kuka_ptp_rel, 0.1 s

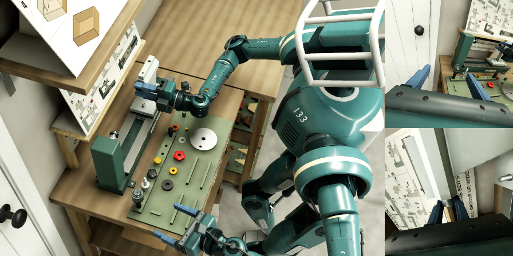R joints 45 37 -70 112 -35 -83 -3, 571 -190 212, 96 -28 0, 0 1 -100, 27. L joints -30 80 4 131 -15 -10 -98, 445 257 196, 83 -49 -26, -51 -86 -1, 86. Torso joints 450. Base. Camera 406 776 1324, -1 -59 -80, -100 -3 4

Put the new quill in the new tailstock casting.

R: PTP_REL {A1 -0.12, A2 0.26, A3 0.01, A4 0.12, A5 -0.22, A6 -0.08, A7 -0.03}
R: GRIP(17.0)
L: PTP_REL {A1 -0.13, A2 -0.04, A3 0.13, A4 -0.04, A5 -0.01, A6 0.08, A7 0.00}
